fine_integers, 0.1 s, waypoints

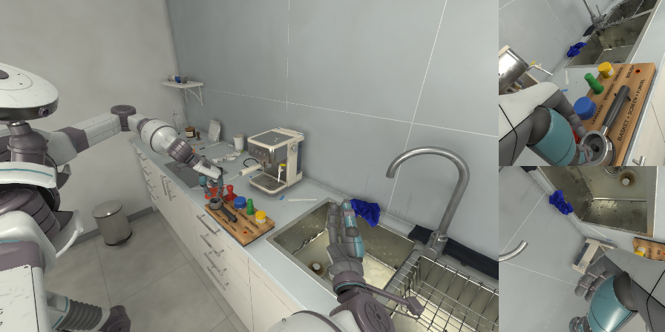R 682 -590 325, 52 48 70, 47 53 -71, 36, tips 21 30 153, 34 86 155, 9 86 155. L 629 5 112, 4 3 -100, -81 58 -1, 6, tips 22 -39 154, 24 -76 155, 9 -54 91. Base. Camera 217 -811 696, 55 71 -45, 77 -63 -5
68186,-59003,32459,-7303,3462,-7134,3599,2144,2967,15329,3372,8570,15465,895,8643,15478,62865,486,11246,-14186,27482,163,584,2158,-3878,15352,2387,-7643,15497,893,-5361,9087,0,0,0

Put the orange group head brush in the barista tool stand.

68210,-58976,32446,-7356,3497,-7051,3672,2126,2962,15328,3375,8568,15468,899,8726,15509,62840,517,11206,-14217,27558,103,659,2148,-3897,15350,2379,-7648,15495,892,-5414,9199,-32,48,5
